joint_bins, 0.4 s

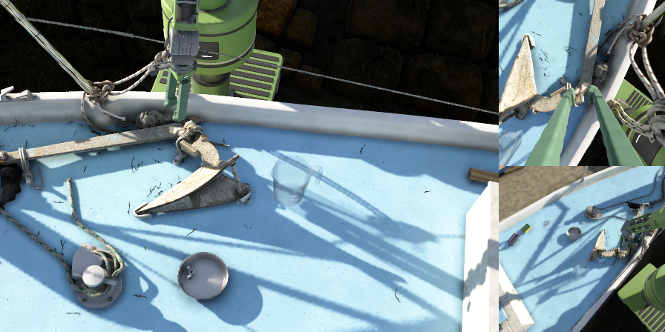R joints -7 24 124 -14 33 64, 508 9 187, 0 -13 -99, -71 -69 10, 36. Torso joints 112. Camera 1634 431 1747, -53 -8 -85, -22 97 5

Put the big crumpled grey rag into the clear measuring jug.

130 144 131 79 129 223 65 128
